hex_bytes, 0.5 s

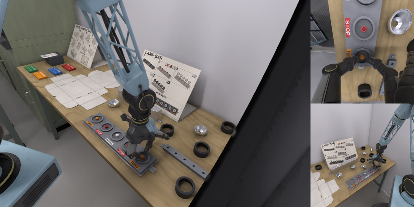R -30 577 469, 3 100 3, 68 -4 73, 22, tips 0 -23 176, 30 123 158, 0 22 178, -30 122 159. Camera 1487, 2 58 82, 100 -4 0

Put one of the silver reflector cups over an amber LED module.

800808774800800800D3E800800800800800800800800800800800800
